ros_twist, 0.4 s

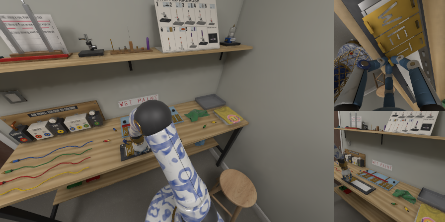R 489 126 883, 20 -3 -98, 53 -84 13, 6, tips 0 -11 145, 11 5 147, -10 5 145. Base. Camera 20 121 1577, 73 -27 -62, -35 -94 0

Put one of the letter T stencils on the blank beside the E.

twist: {linear: {x: 0.001, y: -0.001, z: -0.003}, angular: {x: 0.00, y: 0.00, z: 0.00}}
gripper: {position: 0.012}
thumb: {thumb_x: 0.000, thumb_y: -0.018, thumb_z: 0.005}
index: {index_x: 0.028, index_y: 0.014, index_z: 0.011}
middle: {middle_x: -0.020, middle_y: 0.005, middle_z: 0.006}
cmd_vel: {linear: {x: 0.000, y: 0.000}, angular: {z: 0.000}}
